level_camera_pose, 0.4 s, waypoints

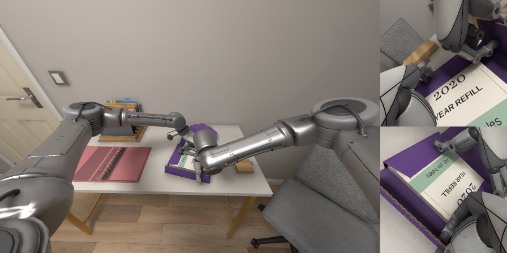R 38 530 341, -6 91 -41, 12 41 90, 1, tips 17 31 121, 21 48 119, 7 48 69, -11 45 61. L 25 541 489, 0 100 1, -96 0 27, 104, tips 6 40 114, 25 -142 112, 6 -143 112, -11 -143 108. Base. Camera 553, 0 58 82, 100 0 0
R509633335494591459512541590001t500500500i500500500m500500500r500500500 L506635372500600501404500527104t500500500i500500500m500500500r500500500 B500500500

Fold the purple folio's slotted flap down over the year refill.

R510634337494588454511547588000t501519495i502491496m500501499 L506637372499600500404498527104t500500499i500499500m499505504
